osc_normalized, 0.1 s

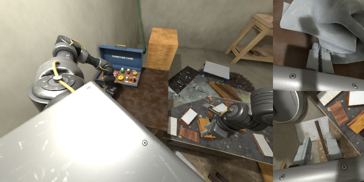R 423 -150 215, 0 0 -100, 100 -1 0, 31. L 264 512 16, -25 -4 -97, -25 97 2, 4. Head 42 55. Camera 103 47 719, 43 39 -82, 67 -74 0

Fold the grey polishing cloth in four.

[0.000, 0.000, 0.000, 0.000, 0.000, 0.000, 0.44, 0.002, -0.009, 0.025, 0.000, 0.000, 0.000, 0.90, 0.000, 0.000]
